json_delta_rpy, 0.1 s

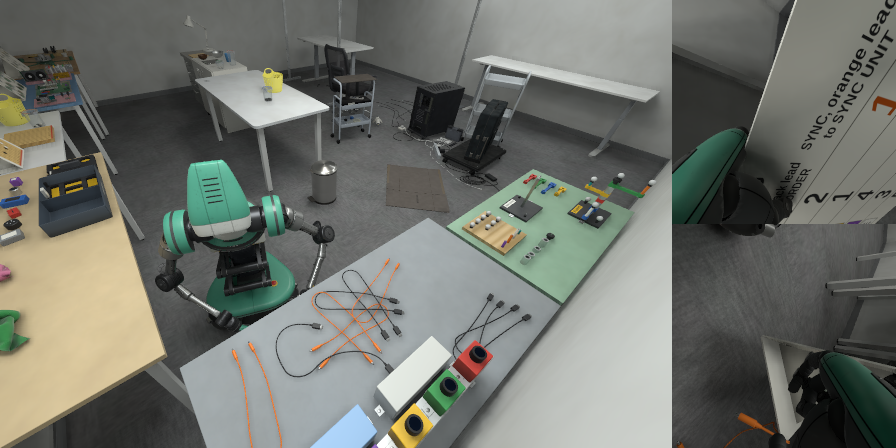R 464 -19 306, 65 4 -76, -33 92 -23, 28, tips 16 17 107, 16 77 107, 6 44 74, -10 41 65, -22 39 59. L 549 285 392, 19 31 -93, -85 53 0, 0, tips 7 -36 123, 21 -48 124, 5 -48 123, -12 -48 122, -26 -48 109. Base. Camera 1195 164 1748, -70 24 -68, 30 95 2

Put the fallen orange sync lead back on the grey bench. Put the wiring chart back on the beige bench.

{"right": {"position": {"x": 0.3, "y": 0.6, "z": 1.6}, "rotation": {"roll": -0.3, "pitch": -0.3, "yaw": 0.3}}, "left": {"position": {"x": -0.6, "y": 0.2, "z": 2.1}}}
